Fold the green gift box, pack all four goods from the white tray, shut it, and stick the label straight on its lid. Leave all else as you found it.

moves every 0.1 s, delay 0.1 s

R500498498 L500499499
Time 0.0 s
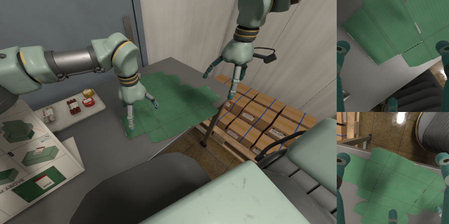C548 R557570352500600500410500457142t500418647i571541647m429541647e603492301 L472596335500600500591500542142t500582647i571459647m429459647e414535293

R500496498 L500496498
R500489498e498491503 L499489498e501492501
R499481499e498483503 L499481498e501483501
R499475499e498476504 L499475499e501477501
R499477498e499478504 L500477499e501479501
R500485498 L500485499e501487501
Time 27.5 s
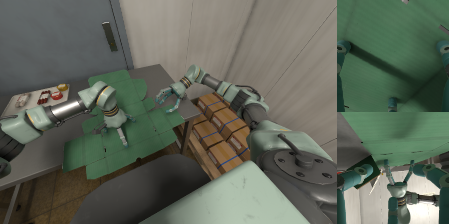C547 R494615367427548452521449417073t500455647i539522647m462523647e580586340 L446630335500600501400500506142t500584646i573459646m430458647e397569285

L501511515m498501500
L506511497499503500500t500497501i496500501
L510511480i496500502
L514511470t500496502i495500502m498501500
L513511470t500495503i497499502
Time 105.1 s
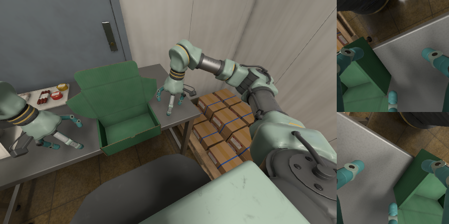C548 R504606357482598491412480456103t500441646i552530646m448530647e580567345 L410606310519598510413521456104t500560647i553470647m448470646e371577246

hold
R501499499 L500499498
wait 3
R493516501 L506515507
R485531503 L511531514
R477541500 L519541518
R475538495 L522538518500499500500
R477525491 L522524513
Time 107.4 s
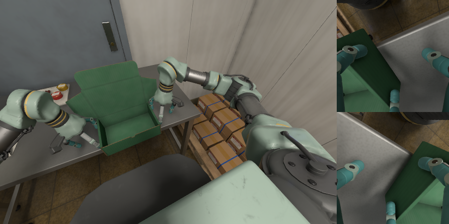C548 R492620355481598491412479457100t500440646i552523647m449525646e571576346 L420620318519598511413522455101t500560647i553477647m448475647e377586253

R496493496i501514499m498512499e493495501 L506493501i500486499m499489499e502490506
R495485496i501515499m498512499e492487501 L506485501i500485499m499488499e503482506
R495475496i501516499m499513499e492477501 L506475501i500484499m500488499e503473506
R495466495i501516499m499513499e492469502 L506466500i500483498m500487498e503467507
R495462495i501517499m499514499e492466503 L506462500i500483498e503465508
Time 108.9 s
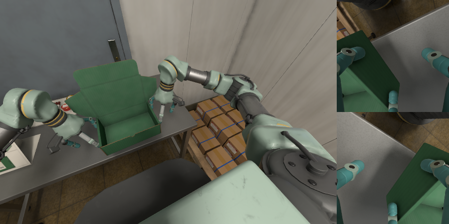C548 R493619355481598491413479456103t500441646i552528647m448529646e572576345 L419619317519598510413522455103t500560647i552472647m447471647e377585252

Ri500520497m501514499 Li499479497m503486499
Li499479497
Ri500521497
Li499478496m503486498
Ri499521497m502513499
hold
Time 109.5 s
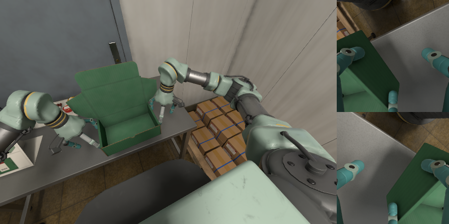C548 R493621355481598491413479456103t500441646i552529647m448530647e572576345 L419621317519598510413522456104t500560647i553471646m448470647e377586252

Li498478497 B499503495
B497510484
Rm502514498 Li498477497 B494519470
B492528456
Ri498522496 L506497499500500500500m503486499 B490535444
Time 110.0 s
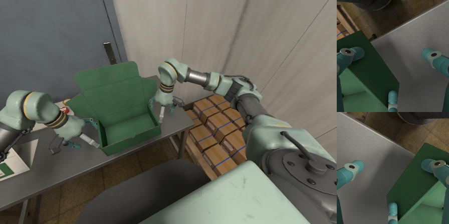C548 R493621355481598491413479456103t500441646i552529647m448530647e570576347 L418620317519598510413521456104t500560647i552471647m448470646e377586250

Li497477496 B488542434
B487547426
L509498502 B486551420
Ri498522497 B487552418
B487552418
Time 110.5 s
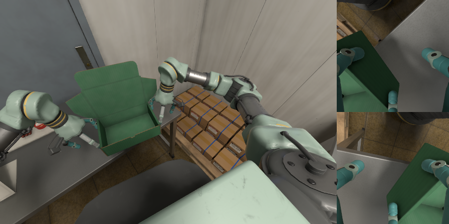C548 R493620355481598491413479456103t500441646i552529647m448530647e571576345 L419620317519598510413521456104t500560647i552471647m447470647e377586252

Lm504486499 B487550421
Li497477496 B487547426
B489542434
B490535444
Ri497522496 Li497476496m505487498 B492527455
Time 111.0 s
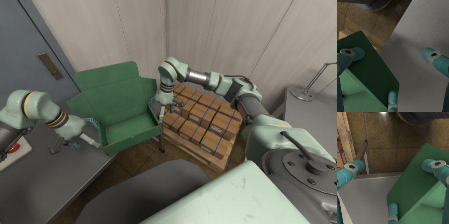C548 R494620356482598491413479456103t500441646i552529647m448530647e572576346 L419620318519598510413521456104t500560647i552471647m447470647e378586253

B494519469
Ri497522497m502513499 B497510483
Lm505487499
Rm503513499 B500500499
B500501499
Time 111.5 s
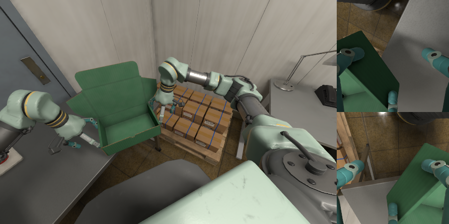C548 R494621356481598491413479456103t500441646i552529647m448530647e572576345 L419620317519598510413521456104t500560647i552471647m448470646e377586253

Ri497523496 B499502497
B499503496
B499504495
B499504494
Ri496523496 B498505493
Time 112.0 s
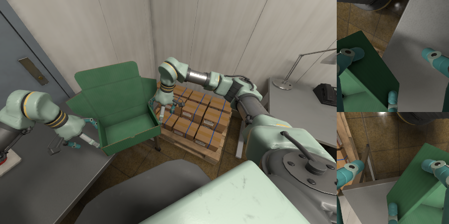C548 R494620355481598491413479456103t500441646i552530647m448530647e572576345 L419620317519598510413521456104t500560647i552471647m448470646e377586252

B498505492
Lm505487500 B498506491
Rm504512498 Li497475496 B498506490
B498507489
B498507488
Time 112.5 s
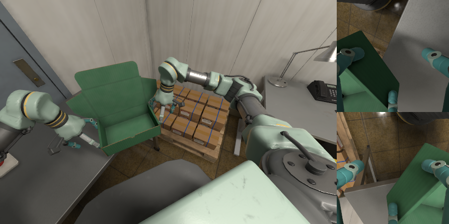C548 R493621355481598490413479456103t500441646i552530647m448530646e572576345 L419620317519598510413521456104t500560647i552470647m448470647e377586252

L509498502m506487499 B497508487
R492498494 B497508486
Rm503513499 B497509486
Li496475496m505487498 B497509486
B497510485
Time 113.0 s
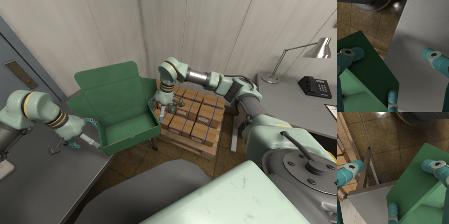C548 R493621355481598490413479456103t500441646i552530647m448530646e572576345 L419620317518598510413521456104t500560647i552470647m448470647e377586252

B497510484
B497510483
B497510483
Rm504512500 B497511483
Ri496523497 B496511483
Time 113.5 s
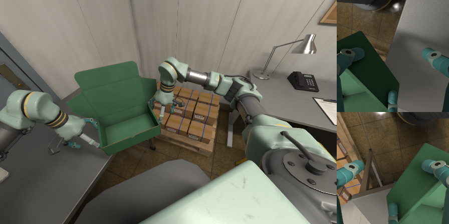C548 R493621355481598491413479456103t500441646i552530647m448530647e571576346 L419620317519598510413521456104t500560647i552470647m448470647e377586252

B496511482
B496511482
B496511482
B496511482
Li497475495 B497512481
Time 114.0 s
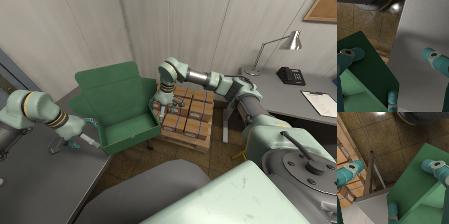C548 R493621355481598491413479456103t500441646i552530647m448530647e572576345 L419620317519598510413521456104t500560647i552470647m448470647e377586252

Ri495523496 B497512481
Rm504512498 B496511482
Lm506487499 B496511482
B496511482
B497511482
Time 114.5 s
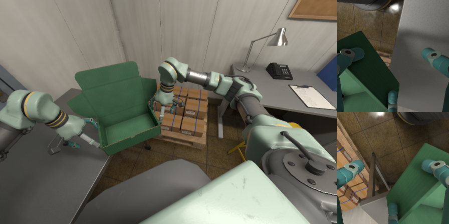C548 R493620355481598491413479456103t500441646i552530647m448530647e572576345 L419620317519598510413521456104t500560647i552470647m448470647e377586252

Ri496524496 B497511483
B497511483
Lm505488499 B496510484
B496510484
Rm503511499 B497509485
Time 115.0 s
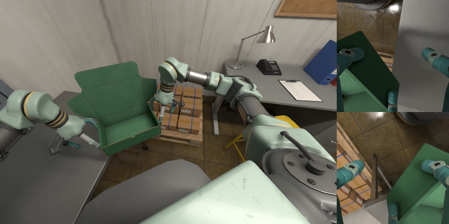C548 R494621355481598491413479456103t500441646i552530647m448530647e572576345 L419621317519598510413521456104t500560647i552470647m448470647e377586252

B497509485
B497509486
Ri496524495 Li497475496 B497509487
B498508488
B498507488
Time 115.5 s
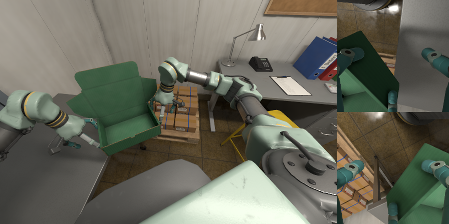C548 R493620355481598491413479456103t500441646i551530646m448530647e572576345 L419620317519598510413521456104t500560647i552470647m448470647e377586252

B498507489
B498506490
Ri497524496 B498505491
B498505491
B498505493
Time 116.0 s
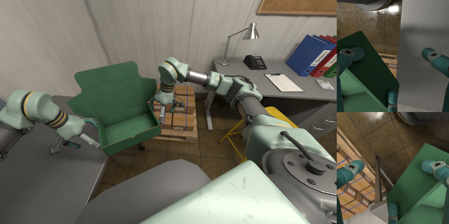C548 R493621355481598491413479456103t500441646i551530646m448530647e572576345 L419620317519598510413521456104t500560647i552470647m448470647e377586252

B499504494
B499503495
B499502496
B499502497
hold
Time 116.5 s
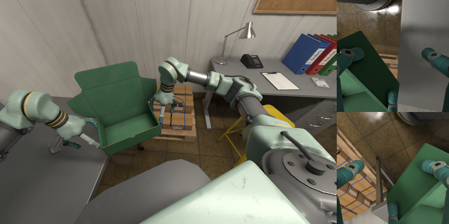C548 R494621355481598491413479456103t500441646i551530646m448530647e572576345 L419621317519598510413521456104t500560647i552470647m448470647e377586252

B500501498
Ri497524496 B499504494
Ri498524497 B497511482
B493521466
Lm504488499 B491531450
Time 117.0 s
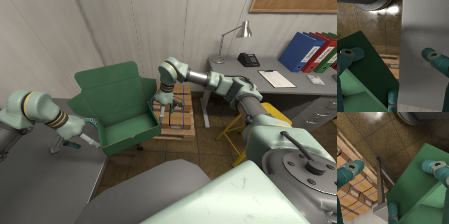C548 R493621355481598490413479456103t500441646i551530647m449530647e571576344 L419620317518598509413521456104t500560647i552470647m448470647e376585251

B489540438
B488546429
B486549424
B487550421
Rm502511499 B487548423
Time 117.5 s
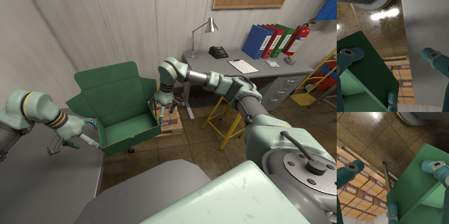C548 R493620356482598491413479456103t500441646i551530647m448530647e572576346 L419620317519598510413521456104t500560647i552470647m448470647e377586253

Rm502511500 Li497475495m504489499 B488545428
B489539437
B491532449
Ri499524496 B493523463
B496513480
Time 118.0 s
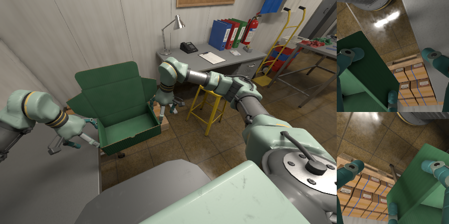C548 R494620356482598491413480456103t500441646i551530647m448530647e572576346 L419621318519598510413521456104t500560647i552470647m448470647e378586253

Ri499524495m502511498
hold
hold
hold
hold
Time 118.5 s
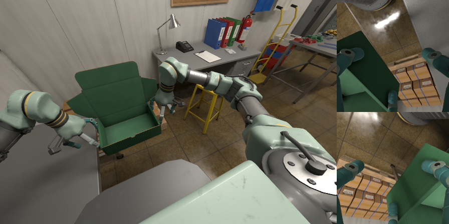C548 R493621355481598491413479456102t500441646i551530647m449530647e571576344 L419620317519598510413521456103t500560647i552470647m448470647e377586252

Ri500524496
hold
Li497475496
hold
Rm501511499
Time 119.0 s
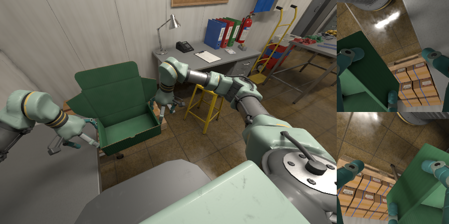C548 R493621355481598491413479456102t500440646i551530647m449530647e572576345 L419620317519598510413521456104t500560647i552470647m448470647e377586252

hold
hold
R482504487500500500500 L481504487500500500500
R463509475m500511498 L462510476
R445514464500501500500 L445515466500500500500
R435515457 L441516463500500500500i498478496
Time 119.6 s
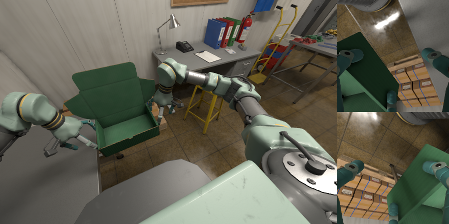C548 R488623352481598490413479455105t500440646i550535646m448533646e565579345 L412622313519598509412521457105t500560647i549465647m450465646e372585243

R433515455i500519496m501506499 L441516462m503493500
R434516455i500518496m501505500 L442516463i500482496m503494500
R435516456500502501500i500517496 L443516463500500500500i501483497m503495500
R435515457m501504500 L444515464i501484497m503496500
R435515457500502501500i501516497m501503500 L443515463i501485497m502497500
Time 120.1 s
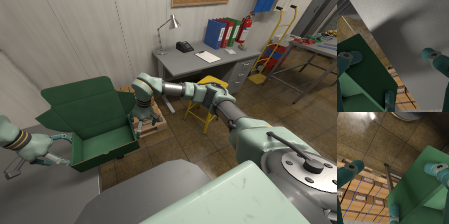C548 R465629337482598491413480456106t500441646i550536646m448534646e543586344 L388630299519598509412521458105t500560647i549464646m451464647e367583222

R434515456i501515497 L443515463i501486497m501498499
R434515456i501515498m502502501e433507480 L443516463501500499500i502487497m501498499
R435516457501502501500i501514498m502501501e434505476 L443516463i502488497m500499499
R437517458 L445517465i501486497m499499500
R441519461i501513498m501501500e440505470 L448519467i502486498m498500500
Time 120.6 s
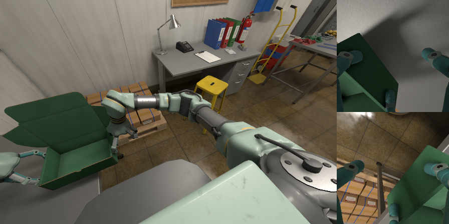C548 R441636321482598491412480456105t500441646i550535646m449533647e518589337 L364636284519598509411521459103t500560647i549466646m452466646e366579208

R451527467500502501500i501512499m501500500e452508471 L458527473500499500500i503487498m498500500
R464533475e465512474 L470534480m498501500
R478532485i502511499m500500499 L485533488i504487498m498502500
R490525492i503511498m499498499 L494526494i504488499m498503500
R504514500i504510498m499498500 L493515495
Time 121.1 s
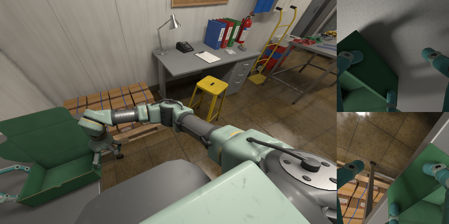C548 R426649311482598491412480457103t500441646i549534647m449532646e506593328 L349649274519598509411521460104t500560647i550466646m449469647e367581206

R517504505i504510498 L486504492i504490499
R527487505 L481487486
R533471501502499501500i502505499 L480470479500499501500i503498499
R537454496507492502500i500492501 L483458470499499504500i499509501
R540443491513483502500i499489501 L489452463498500507500i498511501
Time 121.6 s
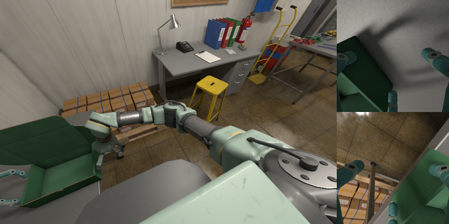C548 R433646312481598492412479457108t500441646i553543645m449530647e514591334 L343646270519598509411521459109t500560647i554457645m448470647e366577202

R542437487518475503500i499489501 L495452456496500509500i498511501
R540437486520472503500 L499455455495500511500
R530454489515478502500 L501468466
R518473494 L501481480497500505500
R508490498503495499500
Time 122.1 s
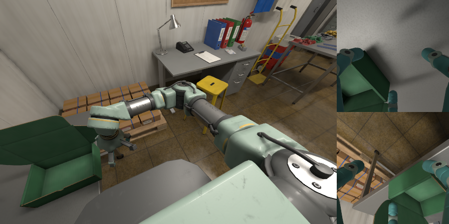C548 R446624309476597508430488429103t500441646i552531646m449530647e519574343 L340630255507600504410509458104t500560647i552470647m448470647e366564189

hold
L501499500
hold
hold
hold
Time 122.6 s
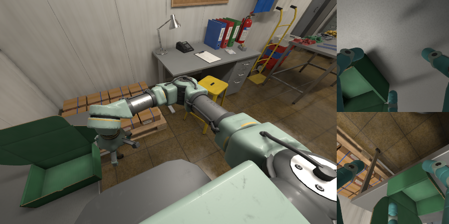C548 R447623308477597508432490428103t500441646i552531647m449530647e519573343 L340630254507600503410508458104t500560647i552470647m448470647e366564188

R502498499 L503497499
hold
R502498500
L502498499
hold
hold
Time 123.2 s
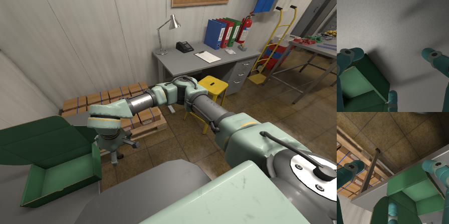C548 R448623308477597508432490428103t500441646i552531647m449530647e519573343 L340629254507600503410508458104t500560647i552470647m448470647e366563188

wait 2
L499498496500499501500
L496497491499497502500
L492495482498494503500
L488494473497491504500
L484492463497488505500
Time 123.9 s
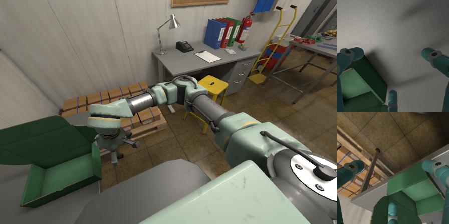C548 R448623308477597508432490428103t500441646i552531647m449530647e519573343 L338629250504600502412505453104t500560647i552470647m448470647e367561186

L482492454496485506500
Re499501499 L481492444496482506500e510473471
L482494435496479506500e513473466
L485496426497476505500e518475461
L490500418498473504500e523479456
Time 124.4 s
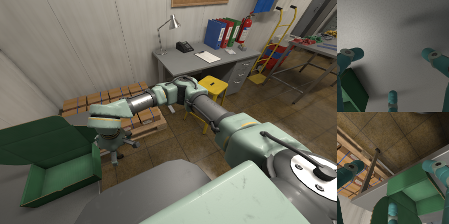C548 R448623308477597508432490428103t500441646i552531647m449530647e519573343 L330626228497600497425495433104t500560647i552470647m448470647e371550174

L496504414499471503500e527483454
L503509413500470502500e530487454
L511513415501470501500e532492455
L518517420502470500500e532497458
L523519427503472499500e532502461
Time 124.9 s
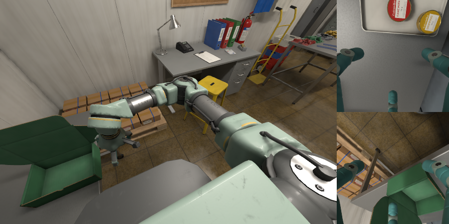C548 R448623309477597508432490428103t500441646i552531647m449530647e519573343 L331631195496600495458494410104t500560647i552470647m448470647e383545156

L526521437504474498500
L526520447503478498500
L524518459503482498500
L520514471502487498500
L514509482502491499500
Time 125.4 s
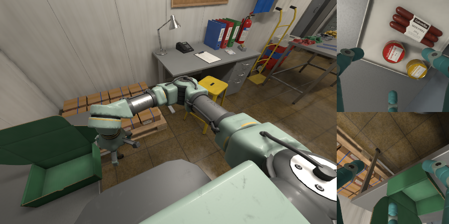C547 R447623309477597508432490428103t500441646i552531647m449530647e519574343 L340639175499600499486499401104t500560647i552470647m448470647e394546144

Le505506495
hold
hold
L501498499
hold
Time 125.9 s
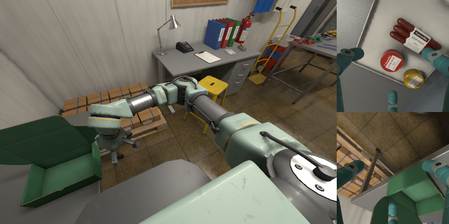C547 R447623309477597508432490428103t500441646i552531647m449530647e519573343 L342640173500600500490500400104t500560647i552470647m448470647e396547143

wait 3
L501499500
hold
L501499501
hold
L501498500
hold
Lt500501500m501500500
L498506502t500493500i492505500m508505500
L494517507t500489500i490506500m511506500
